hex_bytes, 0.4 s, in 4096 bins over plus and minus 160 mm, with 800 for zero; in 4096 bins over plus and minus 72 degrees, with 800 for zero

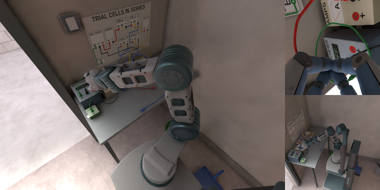R -284 498 523, -52 63 58, -44 38 -81, 0, tips 0 -11 156, 9 0 154, 0 8 153, -15 0 157. Base. Head -34 50. Camera 696, 0 77 64, 100 0 0

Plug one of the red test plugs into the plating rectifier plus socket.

8678EE9D88B67906ACFFF800800800800800800800800800800800800800800800800800
